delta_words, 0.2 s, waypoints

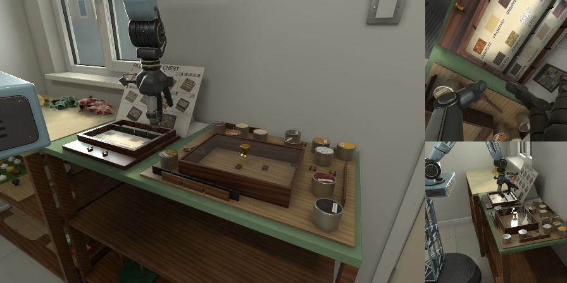R -191 266 800, 0 99 11, -2 -11 99, 39, tips 0 -32 176, 30 124 157, 0 30 178, -30 124 157. Base. Camera 381, 0 40 92, 100 0 0

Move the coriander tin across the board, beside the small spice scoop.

R right 12 up 1 near 27 tipnear 1 ccw 18 tipleft 1 open 21t500488500i500499500m500512500r500499500
